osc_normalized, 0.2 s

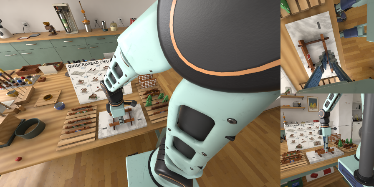R 290 169 869, 0 1 -100, -100 -6 0, 7. Base. Camera -1 118 1388, 68 -15 -72, -21 -98 0

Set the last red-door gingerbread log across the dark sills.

[0.001, 0.001, -0.044, 0.000, 0.000, 0.000, 1.00, 0.000, 0.000, 0.000]
